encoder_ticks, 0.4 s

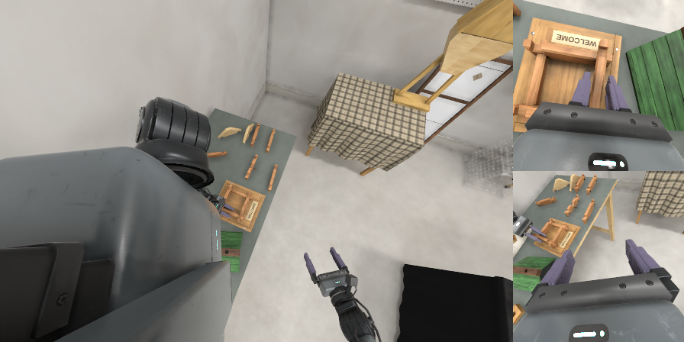R joints 37 42 -65 97 -49 9 -148, 395 -29 274, -8 81 -58, 100 6 -5, 94. L joints -41 44 -59 95 37 0 -162, 40 198 64, 57 -31 -76, -49 -87 -1, 30. Torso joints 697. Base. Camera 166 56 984, 4 36 -93, 99 -11 0
2468,2523,1310,3153,1490,2149,366,94,1584,2545,1377,3130,2470,2046,209,30,697,0,0,2048

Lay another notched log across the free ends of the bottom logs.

2467,2521,1309,3149,1492,2149,363,94,1583,2541,1381,3125,2466,2049,208,35,704,0,0,2048
